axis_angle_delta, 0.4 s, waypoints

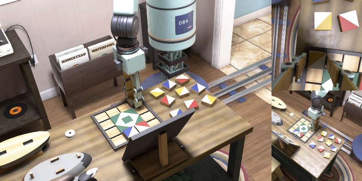R 547 -565 42, 0 0 -100, 100 -1 0, 60. Camera 1565 -1041 944, -71 34 -61, 49 87 -9

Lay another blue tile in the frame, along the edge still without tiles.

position: 0.1 0.4 1.9; rotation: -0.01 0.00 1.00 0.5
